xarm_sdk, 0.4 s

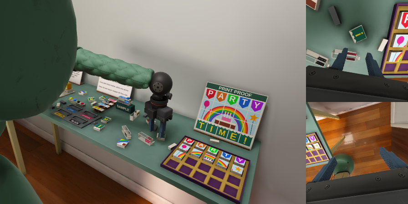R 697 -507 294, 0 0 -100, 0 -100 0, 110. L 670 111 55, 0 -1 -100, -23 -97 1, 47. Base. Camera 56 -213 511, 79 45 -42, 52 -85 7
right.set_servo_cartesian([697.2, -506.9, 293.9, -179.8, 0.1, 0.0])
right.set_gripper_position(850)
left.set_servo_cartesian([669.6, 111.0, 54.8, 179.6, 0.1, -13.4])
left.set_gripper_position(366)
base.move(0.0, 0.0, 0.0)

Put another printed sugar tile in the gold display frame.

right.set_servo_cartesian([696.9, -507.4, 293.8, -179.8, 0.1, 0.0])
left.set_servo_cartesian([694.4, 214.7, 57.6, 179.9, 0.0, -23.8])
